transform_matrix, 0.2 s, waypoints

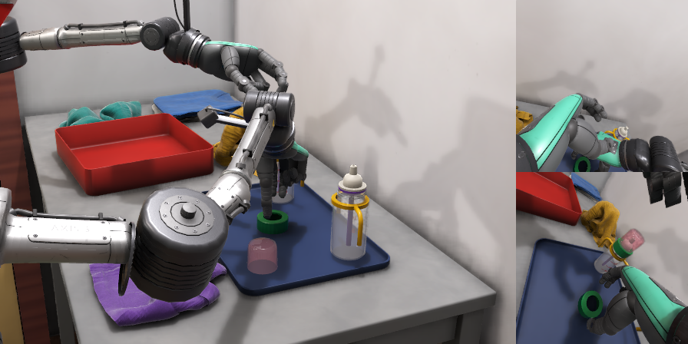R 635 93 56, 0 0 -100, 58 81 0, 68, tips 15 5 124, 24 89 125, 7 89 125, -10 40 66, -22 39 59. L 636 132 245, 16 -89 -43, -98 -18 0, 40, tips 15 -19 125, 24 -74 126, 6 -74 126, -10 -41 66, -21 -39 59. Base. Camera 217 -855 530, 35 86 -38, 93 -38 1
right matrix: -0.812 0.584 0.001 0.635 0.584 0.812 -0.003 0.093 -0.002 -0.002 -1.000 0.056; gripper: 0.068; thumb: 0.015 0.005 0.124; index: 0.024 0.089 0.125; middle: 0.007 0.089 0.125; ring: -0.010 0.040 0.066; little: -0.022 0.039 0.059
left matrix: 0.079 -0.983 0.164 0.636 -0.426 -0.182 -0.886 0.132 0.901 0.000 -0.434 0.245; gripper: 0.040; thumb: 0.015 -0.019 0.125; index: 0.024 -0.074 0.126; middle: 0.006 -0.074 0.126; ring: -0.010 -0.041 0.066; little: -0.021 -0.039 0.059
base: 0.000 0.000 0.000

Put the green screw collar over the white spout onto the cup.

right matrix: -0.812 0.584 0.001 0.635 0.584 0.812 -0.003 0.093 -0.002 -0.002 -1.000 0.052; gripper: 0.067; thumb: 0.015 0.007 0.124; index: 0.024 0.087 0.125; little: -0.021 0.039 0.059
left matrix: 0.079 -0.983 0.163 0.636 -0.427 -0.181 -0.886 0.132 0.901 0.000 -0.435 0.245; thumb: 0.015 -0.020 0.125; index: 0.024 -0.074 0.125; middle: 0.006 -0.074 0.125; ring: -0.010 -0.041 0.065
